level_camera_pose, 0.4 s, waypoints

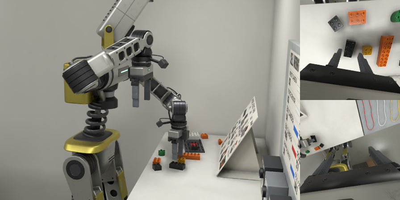R -25 317 1458, 0 100 0, -31 0 -95, 110. L 127 627 1776, -1 100 1, 46 -1 89, 50. Base. Camera 687, 0 21 98, 100 -1 0
R494579615500600500469500405110 L532657694499600501546499589050 B500500500

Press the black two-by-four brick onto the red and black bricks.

L532660693500600501546499589050
